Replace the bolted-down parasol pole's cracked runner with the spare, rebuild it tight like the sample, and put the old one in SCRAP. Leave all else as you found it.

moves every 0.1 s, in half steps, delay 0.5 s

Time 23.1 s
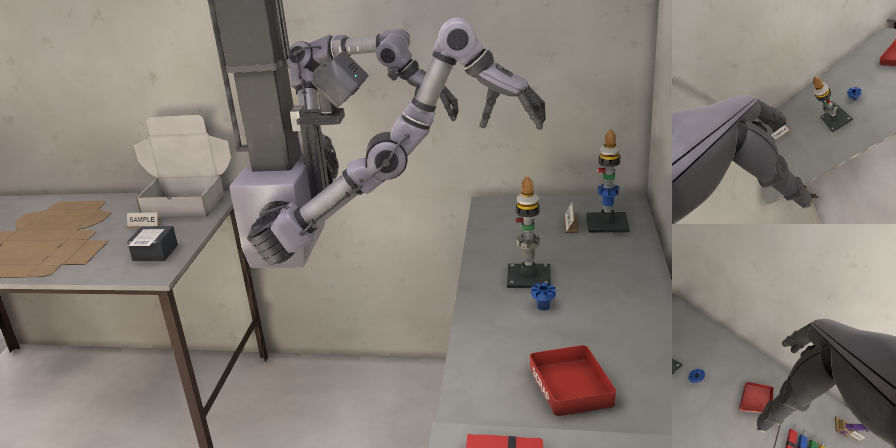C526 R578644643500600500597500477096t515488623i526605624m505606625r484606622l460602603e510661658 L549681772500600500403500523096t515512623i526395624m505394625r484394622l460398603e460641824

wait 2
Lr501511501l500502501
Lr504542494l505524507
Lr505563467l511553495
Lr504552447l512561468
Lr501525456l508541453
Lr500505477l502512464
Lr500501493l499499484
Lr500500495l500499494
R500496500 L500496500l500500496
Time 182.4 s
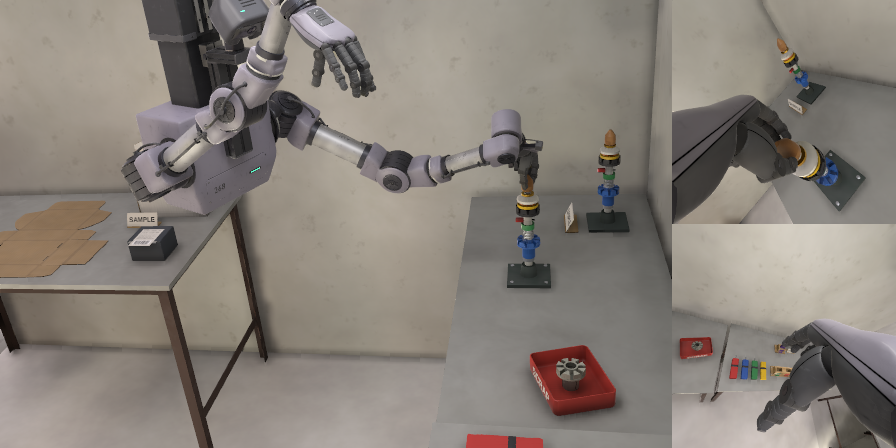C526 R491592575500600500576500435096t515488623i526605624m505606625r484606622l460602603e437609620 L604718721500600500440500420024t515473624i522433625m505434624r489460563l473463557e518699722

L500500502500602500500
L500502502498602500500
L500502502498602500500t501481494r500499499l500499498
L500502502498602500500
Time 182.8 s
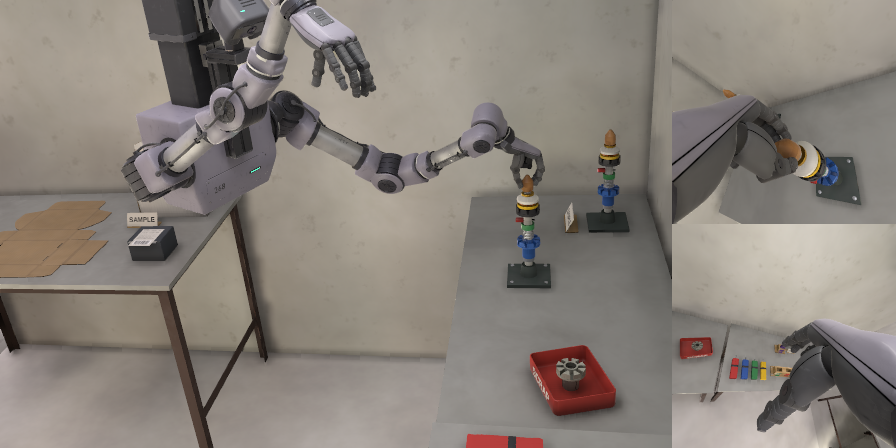C526 R491592575500600500576500435096t515488623i526605624m505606625r484606622l460602603e437609620 L604718721500600500402500480024t515473624i522434625m505434624r488459559l473463554e514708742

L502502500498600500500t501482495i499508498r500499499
L502500502498596500500t500492498i500504499m500503499l500500501
L502500500500584500500t499500500i500501500m500501500r500501500
L500500500500574500500t499501500i500499500m500499500r500501501
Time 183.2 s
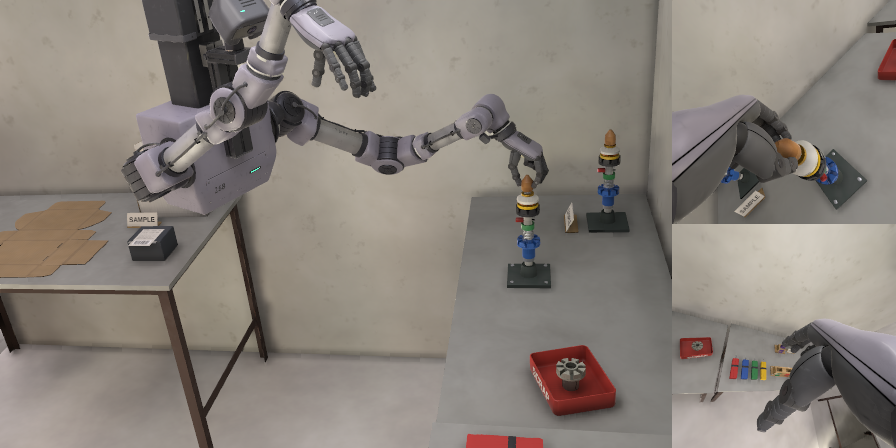C526 R491592575500600500576500435096t515488623i526605624m505606625r484606622l460602603e437609620 L604718721500600501415499552024t515473624i522433625m505434624r488459556l473462553e514702761

L498500498498546500500t499501500
L498500498500508500500t500501500m500499500
L500502500502466500500t500501500i500499500m500498500
L500502500500434500500t500503500i500497500m500497500
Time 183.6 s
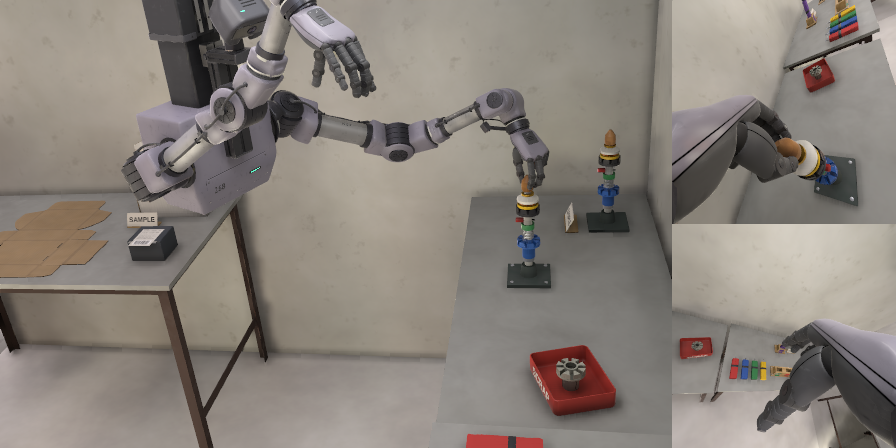C526 R491592575500600500576500435096t515488623i526605624m505606625r484606622l460602603e437609620 L604718722500600500468500595025t516473624i522432625m505434625r488457556l473461552e521692758

L498502500500416500500i500497500
L498500498500408500500r500500501l500501501
L500500498498404498500m500499500r500501503l500501502
L500500498498400498500m500499500r500501505l500501504
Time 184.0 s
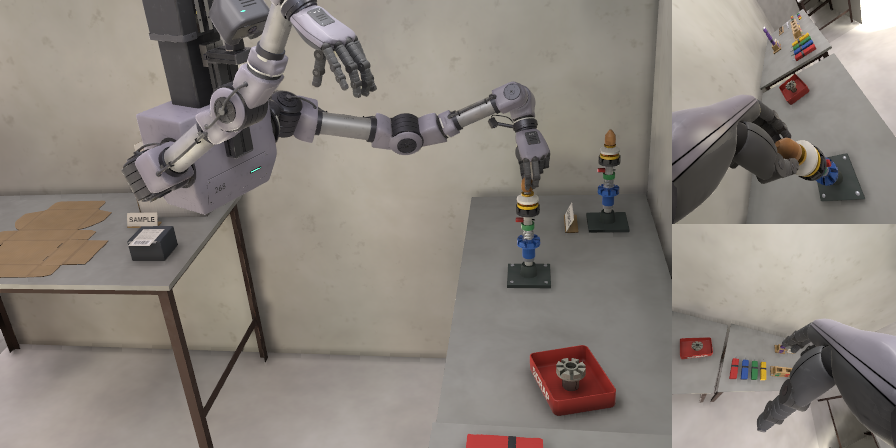C526 R491592575500600500576500435096t515488623i526605624m505606625r484606622l460602603e437609620 L604718721500600500489500599028t515475624i522431625m505433625r488458556l473461552e527683748

L500500498498400500500r500501506l500501505
L502500498500398500500m500499501r500501506
L500500500500402500500l500500503
L500500500500402500500r500500503
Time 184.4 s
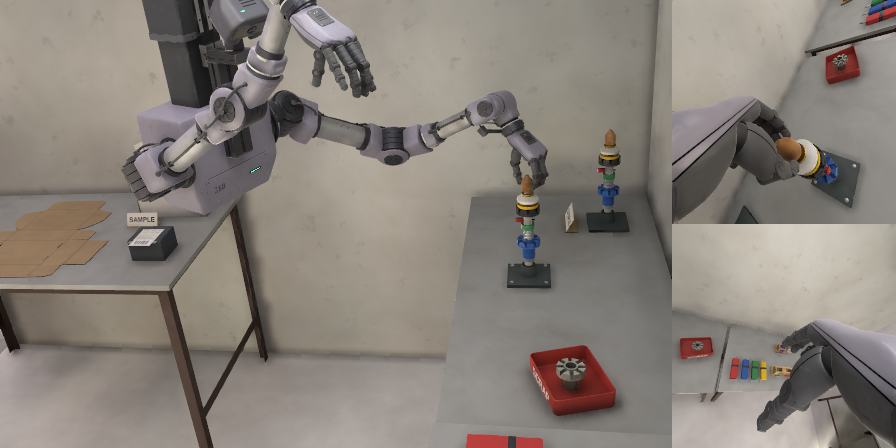C526 R491592575500600500576500435096t515488623i526605624m505606625r484606622l460602603e437609620 L604718721500600501433499574034t515478624i523428625m505430625r488458557l473461553e518696762

L500500500502400502500
L500500498502400502500
L499500496502398502500
L498502498502400502500m500501500
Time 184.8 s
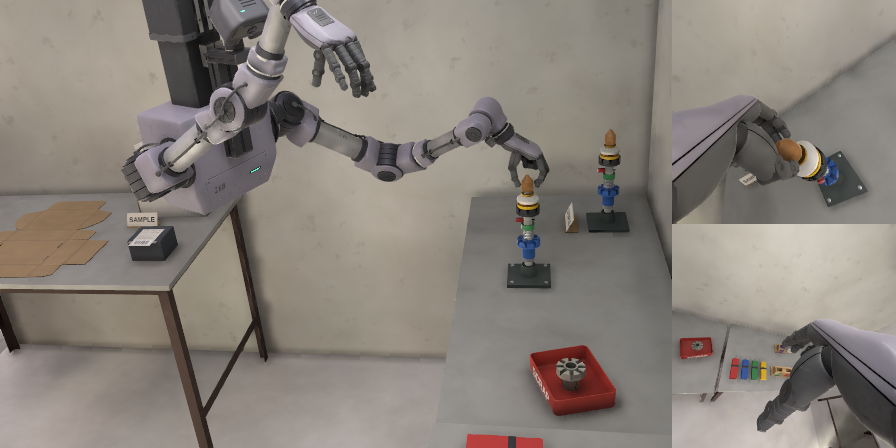C526 R491592575500600500576500435096t515488623i526605624m505606625r484606622l460602603e437609620 L604718721500600500400500509034t515478624i523428625m505429625r489460564l473463558e513705756

L497500496500402502500t500496500i500503500m500504500
L500500498500406502500t500495500i500504500m500506500
L500498498502426502500
L498498498502462502500t500501500i500504500
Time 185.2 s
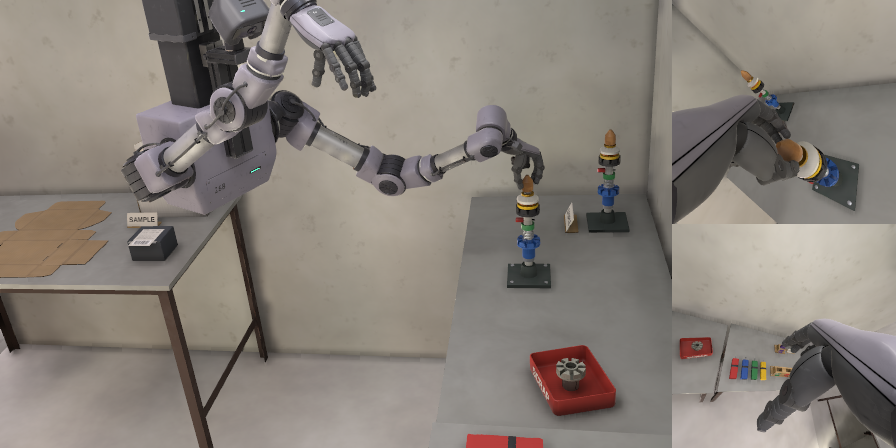C526 R491592575500600500576500435096t515488623i526605624m505606625r484606622l460602603e437609620 L604718722501600499420500441035t515478624i523428625m505428626r489460566l473462559e514707735

Lt501495499i500501500m500502499
Lt501488497i500504499m500506497r500500497l500500498
L500500500t501481495i500506498m500507497
Lm500507497r500500497l500500497
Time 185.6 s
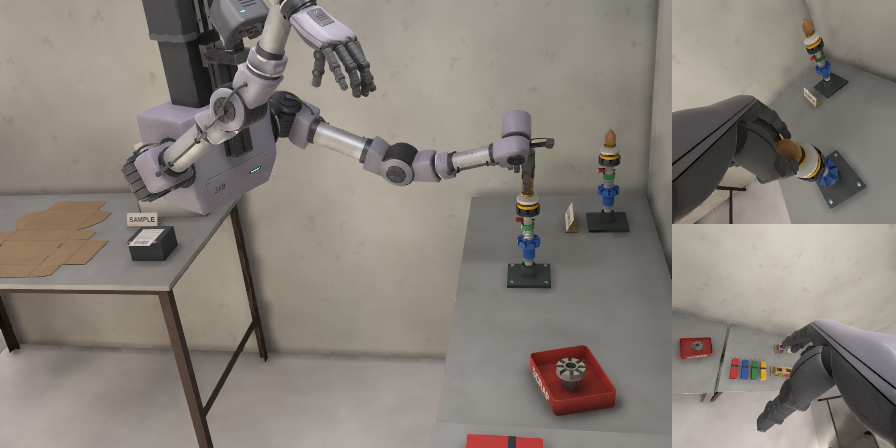C526 R491592575500600500576500435096t515488623i526605624m505606625r484606622l460602603e437609620 L604718722500600500478500403029t515476625i522431625m505433626r489460566l473462559e520692717

L500500502500504500500t501482495i499508498m500508497r500500497
L502500502500522500500r500500497l500500498
L502500502500554500500l500500498
L500500502500582500500t502482495m500509497r500500497l500500498
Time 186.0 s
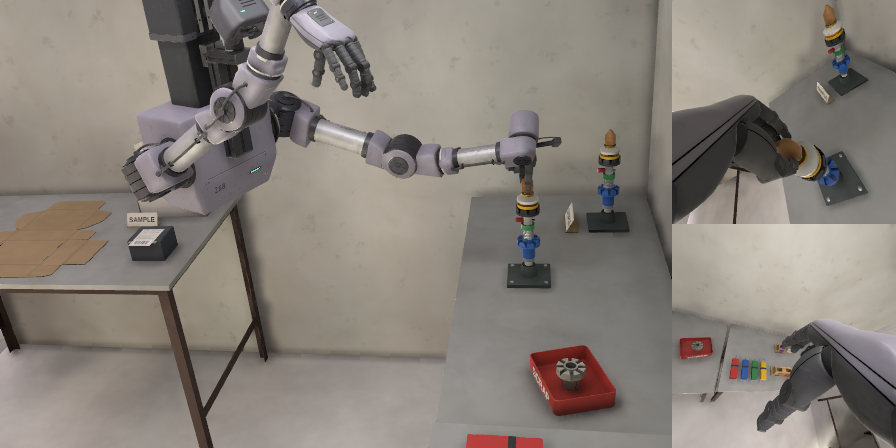C526 R491592575500600500576500435096t515488623i526605624m505606625r484606622l460602603e437609620 L604718721500600500487500401025t515474624i522433625m505435625r489460565l473462558e522685714

L500500502500594500500t502481495i499508498l500499498
L502500502500600500500r500499497l500499498
L502500500500602500500l500499498
L500500500500600500500m500508497r500499498l500499498
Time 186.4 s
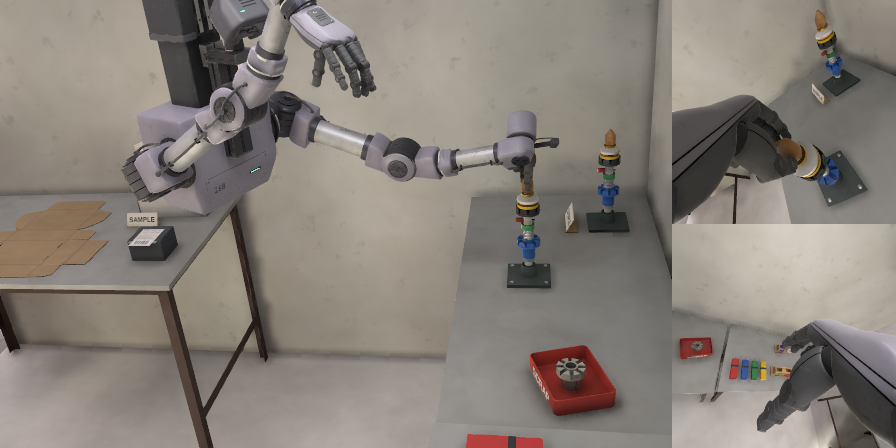C526 R491592575500600500576500435096t515488623i526605624m505606625r484606622l460602603e437609620 L604718721500600500475500403024t515473624i522433625m505435625r489460561l473462556e522688715

L500500500498602500500
L500500500498602500500
L500500500498600500500r500498499l500499499
L500500500498600500500
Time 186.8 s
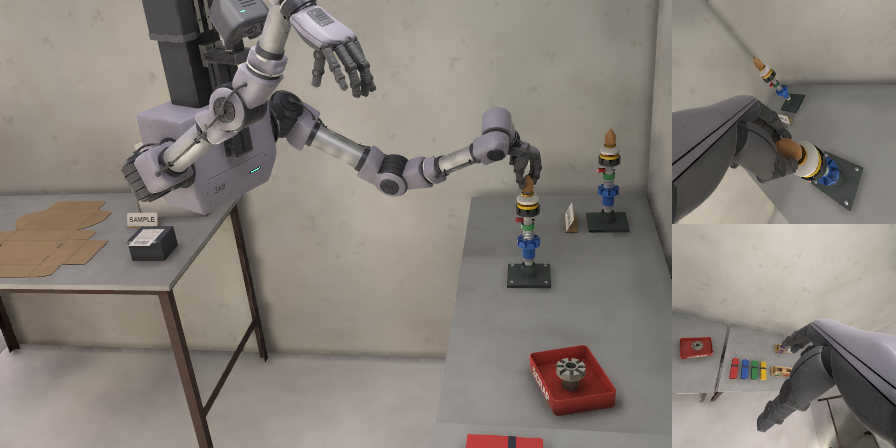C526 R491592575500600500576500435096t515488623i526605624m505606625r484606622l460602603e437609620 L604718721500600501420500441024t515474624i522434625m505436625r488459558l473461553e516704729

L500502500498600500500
L500502500498600500500
L500500500498602500500
L500500500498598500500t500488497i500505499m500505498
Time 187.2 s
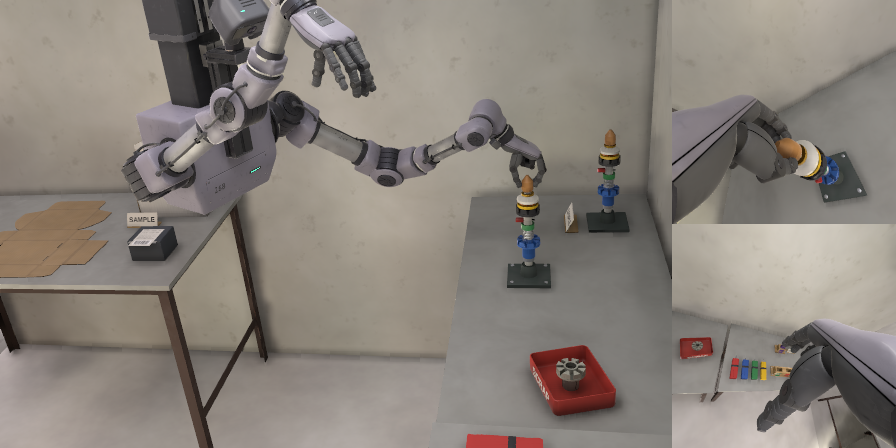C526 R491592575500600500576500435096t515488623i526605624m505606625r484606622l460602603e437609620 L604718721500600501401500511024t515473624i522433625m505435625r488459556l472461551e513707751

L500500500498590500500t500497500i500501500m500501500
L500500500498582500500t500501500i500500499m500499500
L498500498498556500500t500501500i500500499
L495500497500522502500t500501500i500500499m500499500
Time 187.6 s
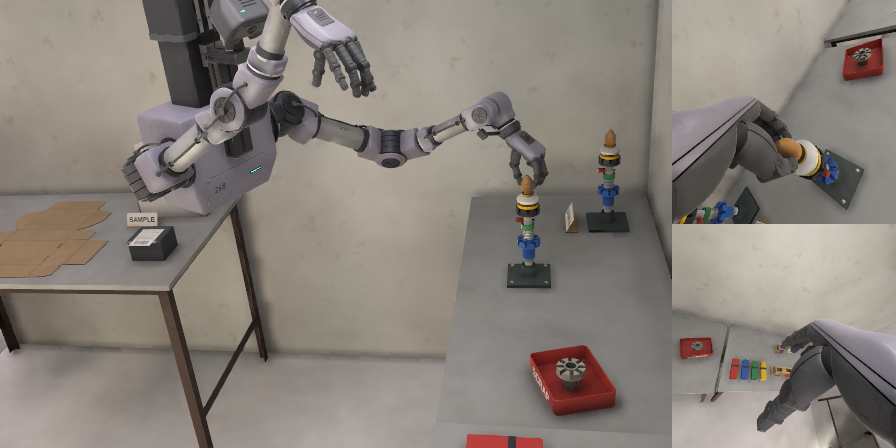C526 R491592575500600500576500435096t515488623i526605624m505606625r484606622l460602603e437609620 L604718722500600501433499574024t515473624i522433625m505435625r488457556l472460551e516698763

L498502500502480500500t500501500i500499501m500499500
L500502502502444500500t500503500i500496501m500496500
L498502502500422500500i500497501m500497500
L500500498500410500500
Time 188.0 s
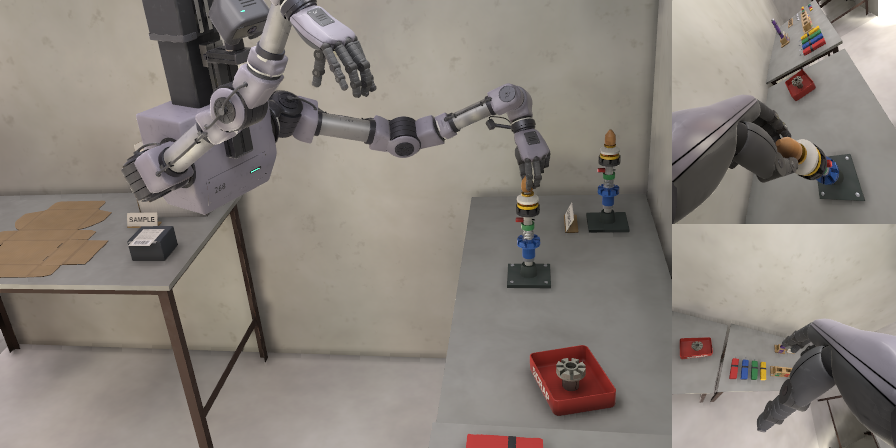C526 R491592575500600500576500435096t515488623i526605624m505606625r484606622l460602603e437609620 L605718721500600499490501599027t515474625i522431625m505434625r488457556l472460551e525686751

L499500496498404500500i500501500m500498500r500501502l500501502
L500500498498402498500i500501500r500501505l501502505
L500500500498402498500i500500499m500498500r500501506l501503506
L500500498500400500500i500499500r500501505l500502505
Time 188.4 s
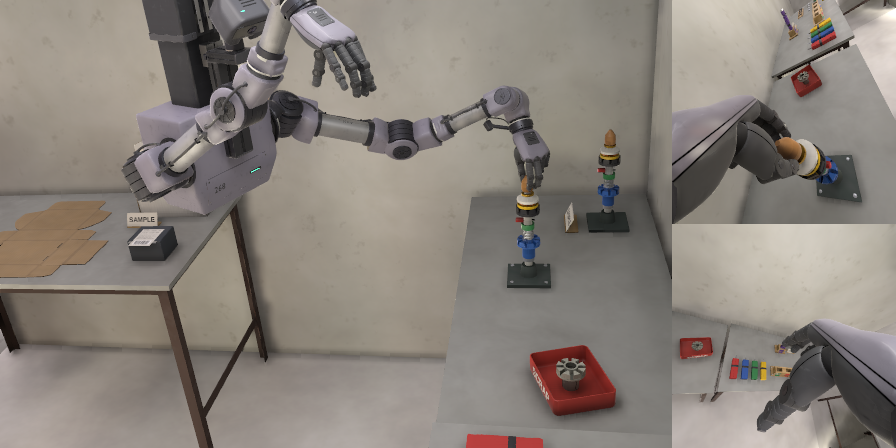C526 R491592575500600500576500435096t515488623i526605624m505606625r484606622l460602603e437609620 L604718722500600501468499595031t515477625i523429625m505431625r488457556l472460551e524689754

L502502498500400500500r500501505l500500504
L502500498500400500500r500502504
L500500500500400502500r500501503l500500502
L500500500502402502500r500501502
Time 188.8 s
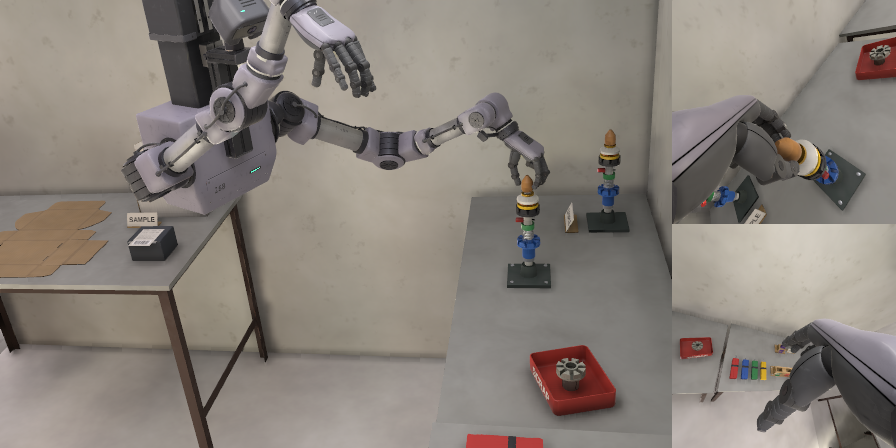C526 R491592575500600500576500435096t515488623i526605624m505606625r484606622l460602603e437609620 L604718722500600500414500551034t515478624i523429625m505429625r488458559l473461554e515700764

L500500498502402502500
L497500496502402502500
L498500498502400502500t500497500i500503500m500502500
L500500498500404502500t500495500i500505500m500505500
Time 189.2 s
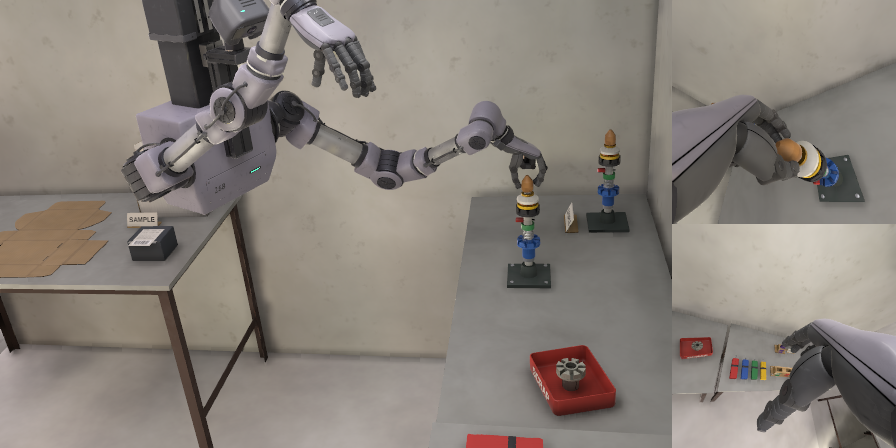C526 R491592575500600500576500435096t515488623i526605624m505606625r484606622l460602603e437609620 L604718722501600499402500479035t515478625i523428625m505428625r489460565l473462559e513708748

L500500498500414502500t500495500i500505500
L498498498502450502500t500499500i500502500m500502500
L498498498502492502500t501494498i500501499m500501499r500500499
L498502502500538502500t501488497i500505498m500503498r500500497l500500498
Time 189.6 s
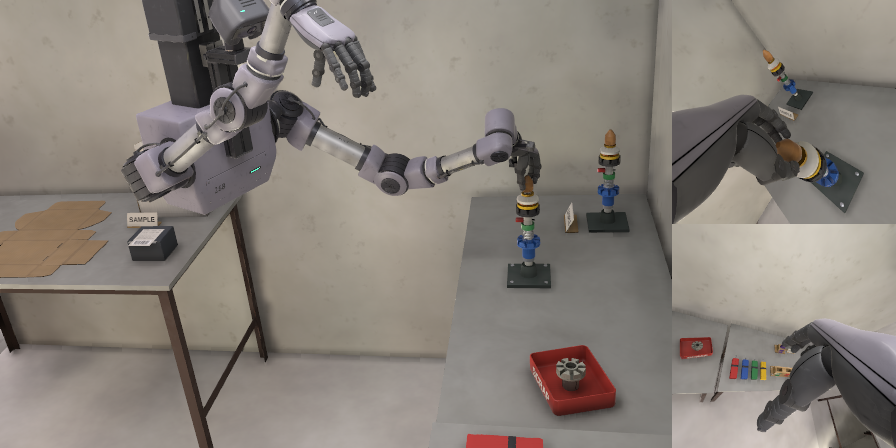C526 R491592575500600500576500435096t515488623i526605624m505606625r484606622l460602603e437609620 L604718722501600499441500420035t515478625i523428625m505428625r489460566l473463559e516703727

L500502502500572500500t502481495i499508498m500507497
L498502502500592500500t501482495i499509498r500500497l500500497
L498502502500598500500t501481495m500507498r500500497
L500502502500602500500i499509498m500507498l500500498
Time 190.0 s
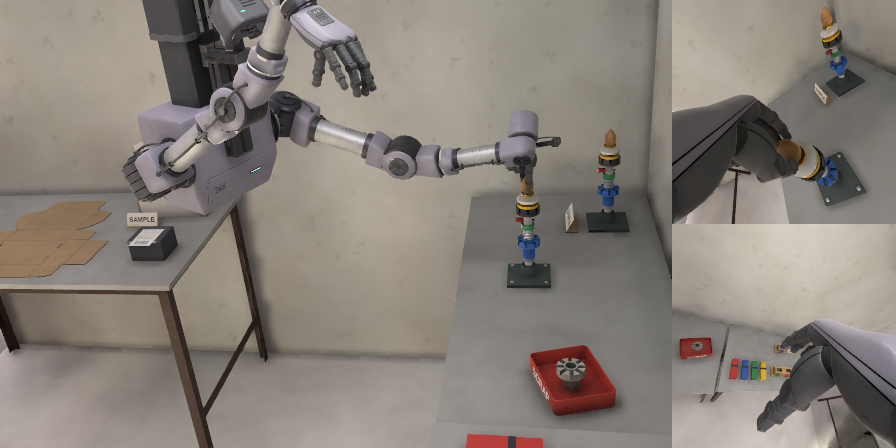C526 R491592575500600500576500435096t515488623i526605624m505606625r484606622l460602603e437609620 L604718721500600500485500401028t515476625i522432625m505432625r489460566l473463559e522686714

L500502502500602500500r500500497l500500498
L500502502500602500500r500500497l500500498
L500502502500600500500l500500498
L500502502500602500500t500481494r500499498l500499498
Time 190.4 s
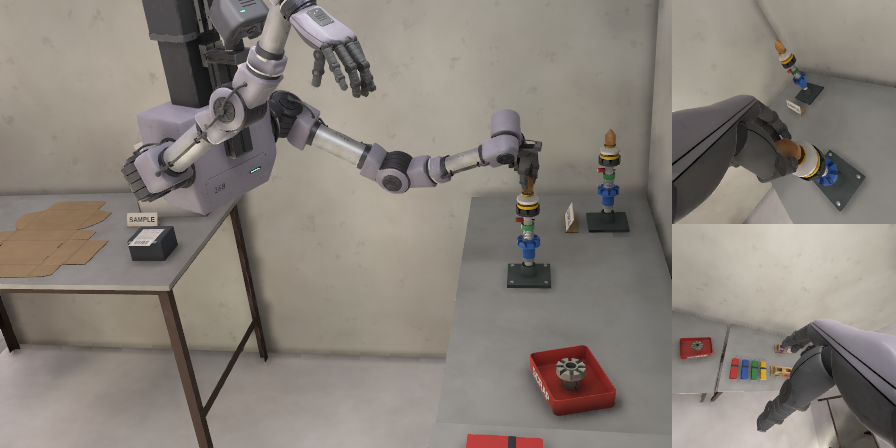C526 R491592575500600500576500435096t515488623i526605624m505606625r484606622l460602603e437609620 L604718721500600500445500417024t516473624i522433625m505434624r489460563l473463557e517700723

L500502502498600500500
L500502502498602502500
L500502502498600500500r500499498l500499498
L500502502498600500500
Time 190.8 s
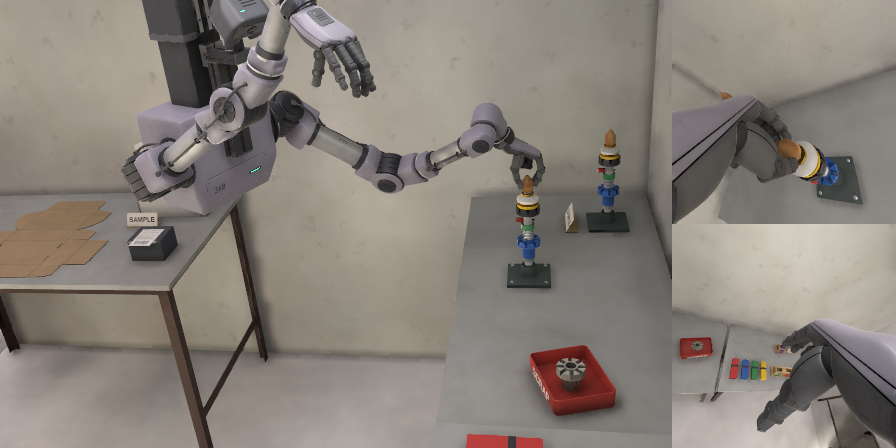C526 R491592575500600500576500435096t515488623i526605624m505606625r484606622l460602603e437609620 L604718721500600501401500485024t516473624i522434625m505434624r489460559l473463555e513708743

L500502502498600500500t500484496i499507498m500506498r500499499
L502502502498594500500t500494498i500503499m500503499r500500501l500500501
L502502502500584500500t500501500i500501500m500501500
L502500500500570500500i500499500m500499500r500501501l500501501
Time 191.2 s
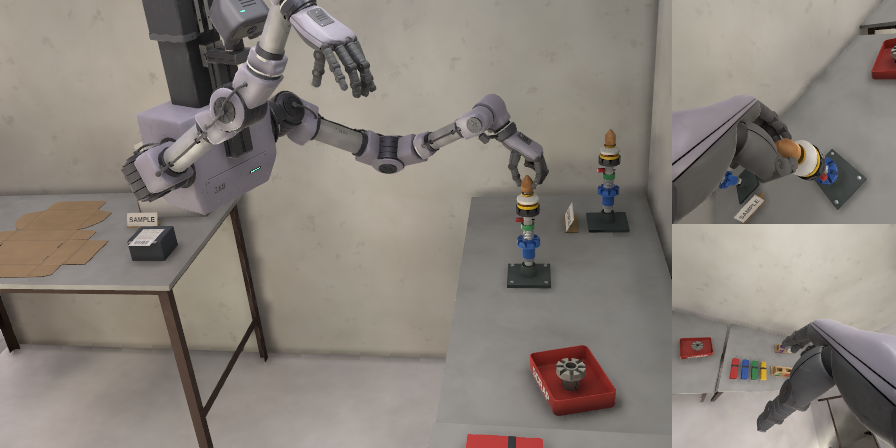C526 R491592575500600500576500435096t515488623i526605624m505606625r484606622l460602603e437609620 L604718721500600501417499555024t515473624i522434625m505434624r488459558l473462553e515702762

L498500498500538500500t499501500
L496502499500500500500t500501500m500498500
L498502500500458500500t500502500i500498500m500497500
L500502502500428500500t500503500i500497500
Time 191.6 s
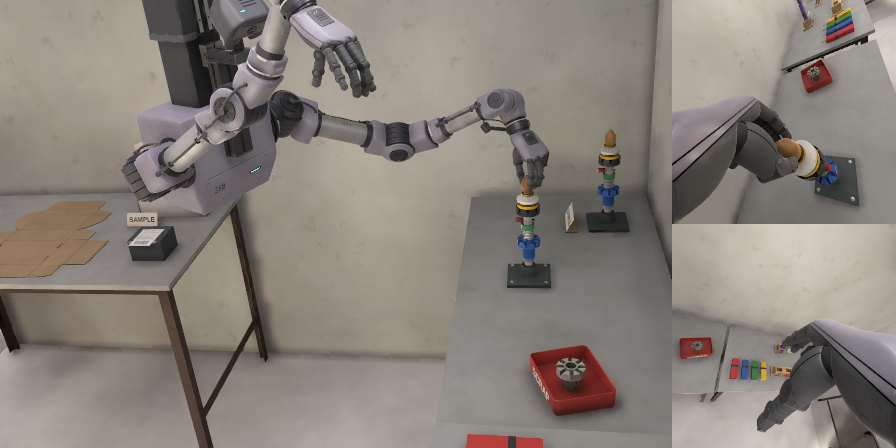C526 R491592575500600500576500435096t515488623i526605624m505606625r484606622l460602603e437609620 L604718722500600500471500596025t516473624i522433625m505434624r488458557l473461552e522692758

L498500500500412500500t500502500
L498500498498406500500i500499500
L499500496498402500500m500499500r500500501l500500501
L500500498498402500500r500501505l500500504
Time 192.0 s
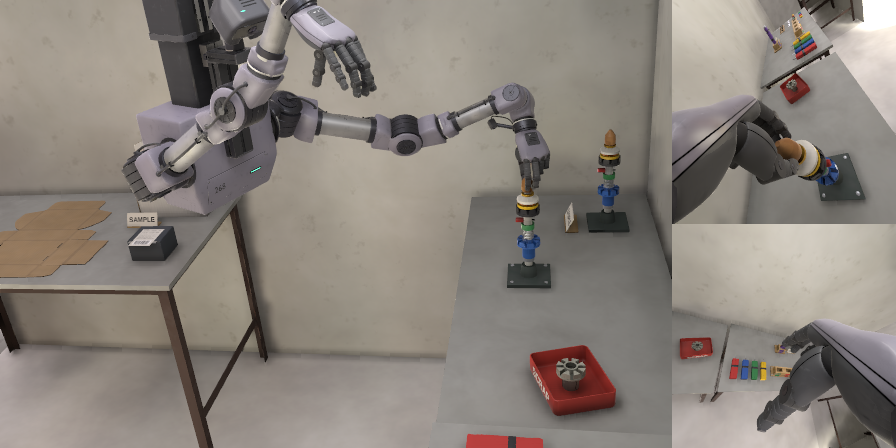C526 R491592575500600500576500435096t515488623i526605624m505606625r484606622l460602603e437609620 L604718721500600500487500599029t515476624i522432625m505432624r488459557l473462552e526684749

L502500498498402500500m500498501r500501506l500501505
L502500500500398500500i500499500r500501506l500501505
L500500500502400500500r500500504
L500500498502400500500l500500502
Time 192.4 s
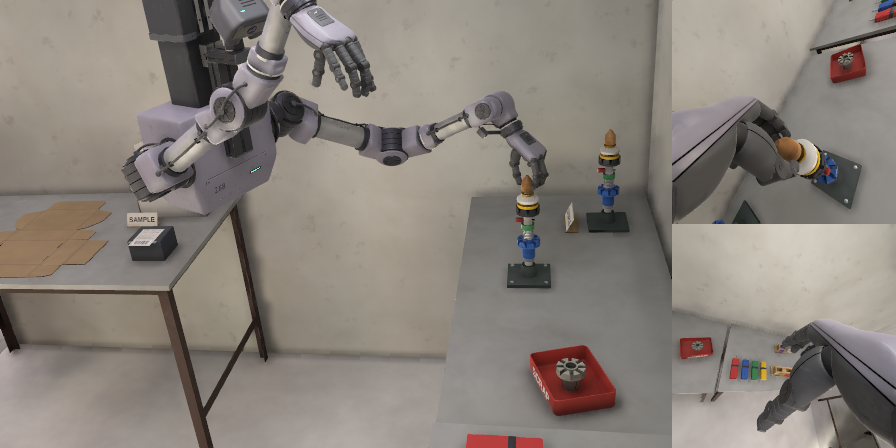C526 R491592575500600500576500435096t515488623i526605624m505606625r484606622l460602603e437609620 L604718722500600501429499571033t515478624i523429625m505430624r488459557l473462552e517697763

L500500498500402502500r500500502
L500500498500400502500r500500501
L500500498502398502500
L498502498502400502500i500501500m500501500
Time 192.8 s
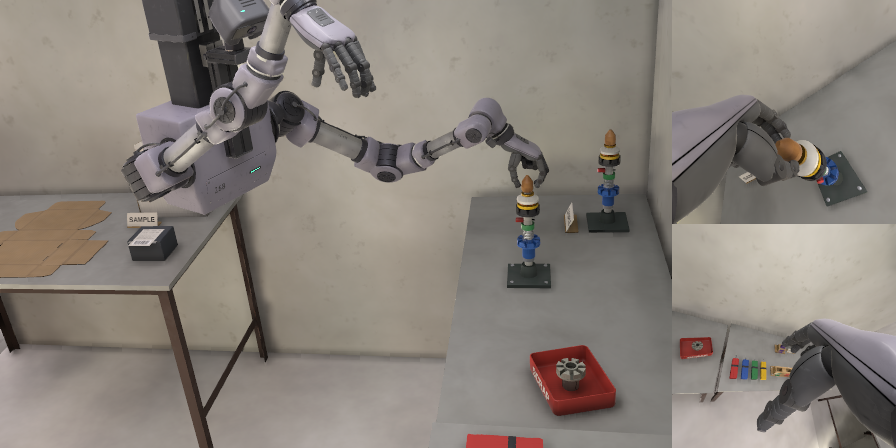C526 R491592575500600500576500435096t515488623i526605624m505606625r484606622l460602603e437609620 L604718722500600500400500505034t515478624i523428625m505429625r489460564l473463558e513706756

L498500498502404502500t500496500i500504500m500505500
L500498498502406502500i500505500
L499498496502432502500t500501500i500505500m500505500
L498498498500470502500t500499500i500500499m500500499
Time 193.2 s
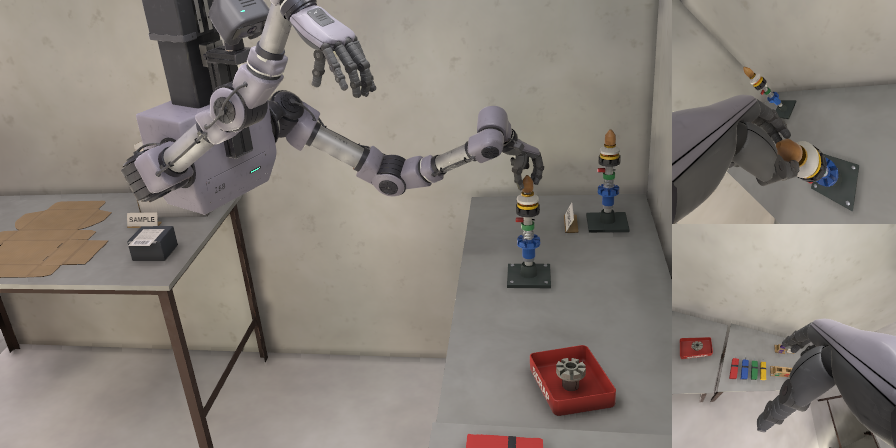C526 R491592575500600500576500435096t515488623i526605624m505606625r484606622l460602603e437609620 L604718722501600499422500437035t515478624i523428625m505429625r489460566l473463559e515706734

Lt501492498i500502499m500503498r500500499l500500499
Lt501484496i500505498m500506497r500500497l500500497
Lt501480494i499509498m500509497
L500500502500502500500t501482495r500500497
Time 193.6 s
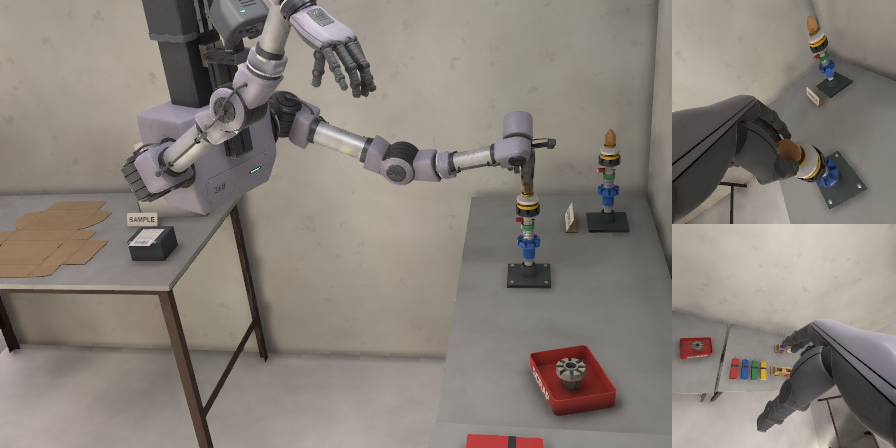C526 R491592575500600500576500435096t515488623i526605624m505606625r484606622l460602603e437609620 L604718721501600500480500402029t515476624i522432625m505433625r489460566l473463559e521691717

L502500502500504500500r500500497l500500498
L502500502500528500500m500507498l500500498
L502500500500562500500r500500497l500500498
L500500500500586500500r500499497l500499498
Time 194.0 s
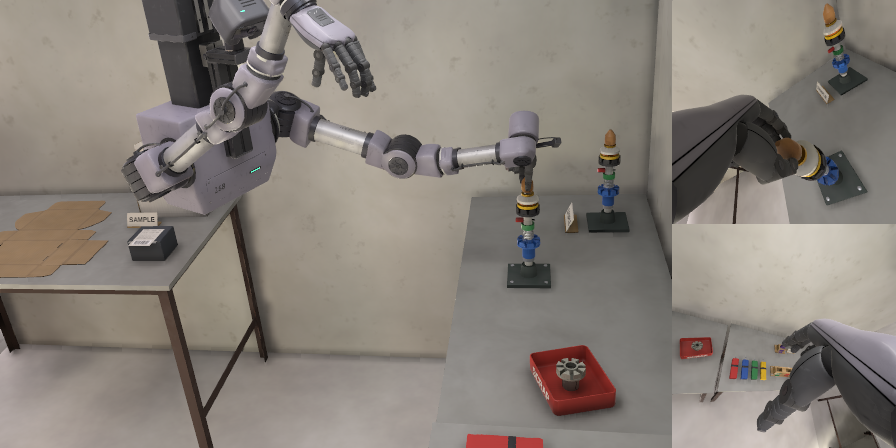C526 R491592575500600500576500435096t515488623i526605624m505606625r484606622l460602603e437609620 L604718721500600500487500401025t515474624i522433624m505435624r489460564l473463557e522685714

L500500502500596500500
L502500502500598500500
L502500500500602500500t503482495r500499498l500499498
L502500500498602500500
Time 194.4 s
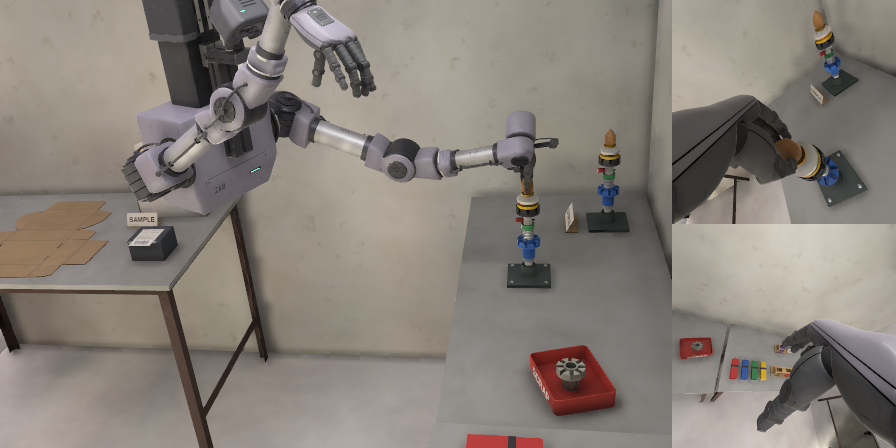C526 R491592575500600500576500435096t515488623i526605624m505606625r484606622l460602603e437609620 L604718721500600500473500404024t514474624i522434624m505435624r489460561l473463555e521689715

L500502500498600500500
L500502500498598498500t502482495r500499499l500499499
L500500498498598500500
L500502498498602500500
